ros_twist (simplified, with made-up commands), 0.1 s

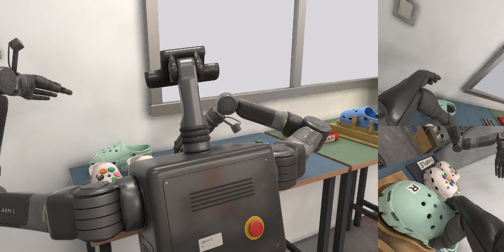R 463 -166 100, 40 0 -92, -2 100 -1, 80, tips 16 0 124, 21 94 125, 4 97 125, -12 97 122, -28 92 108. L 565 231 359, 21 -90 -38, -98 -21 -3, 96, tips 15 12 123, 21 -106 124, 4 -106 125, -13 -107 122, -28 -104 102. Base. Camera -500 295 509, 87 -41 -27, -43 -90 -3

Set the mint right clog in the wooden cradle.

right_twist: {linear: {x: 0.003, y: 0.001, z: -0.037}, angular: {x: 0.00, y: 0.00, z: 0.00}}
right_gripper: {position: 0.065}
right_thumb: {thumb_x: 0.000, thumb_y: 0.000, thumb_z: 0.000}
right_index: {index_x: 0.000, index_y: 0.000, index_z: 0.000}
right_middle: {middle_x: 0.000, middle_y: 0.000, middle_z: 0.000}
right_ring: {ring_x: 0.000, ring_y: 0.000, ring_z: 0.000}
right_little: {little_x: 0.000, little_y: 0.000, little_z: 0.000}
left_twist: {linear: {x: 0.000, y: 0.000, z: 0.000}, angular: {x: 0.00, y: 0.00, z: 0.00}}
left_gripper: {position: 0.096}
left_thumb: {thumb_x: 0.000, thumb_y: 0.000, thumb_z: 0.000}
left_index: {index_x: 0.000, index_y: 0.000, index_z: 0.000}
left_middle: {middle_x: 0.000, middle_y: 0.000, middle_z: 0.000}
left_ring: {ring_x: 0.000, ring_y: 0.000, ring_z: 0.000}
left_little: {little_x: 0.000, little_y: 0.000, little_z: 0.000}
cmd_vel: {linear: {x: 0.000, y: 0.000}, angular: {z: 0.00}}
